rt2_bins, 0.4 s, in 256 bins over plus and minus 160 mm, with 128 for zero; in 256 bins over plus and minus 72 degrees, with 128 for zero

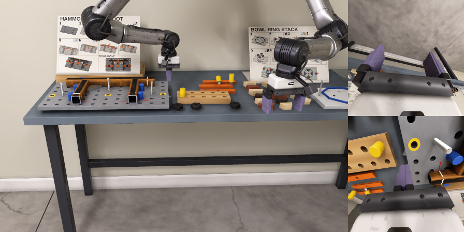R -116 -199 103, 1 0 -100, -18 -98 0, 0. L 446 50 180, 0 0 -100, 0 -100 0, 94. Base. Camera 1278 -462 593, -88 18 -44, 20 98 0

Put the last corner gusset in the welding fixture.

0 130 136 103 129 128 130 255 128 128 128 128 128 128 0 128 128 128
